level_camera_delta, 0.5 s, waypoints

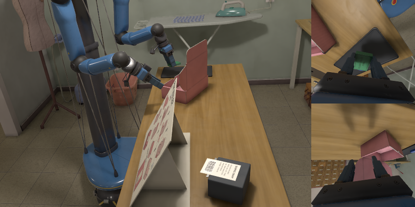R -44 617 1337, 73 67 12, -22 7 97, 52. L 31 665 1719, 29 96 5, -43 9 90, 46. Base. Camera 749, -5 48 88, 100 10 0

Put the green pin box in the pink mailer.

R500500500 L554476465506566501499 B500500500
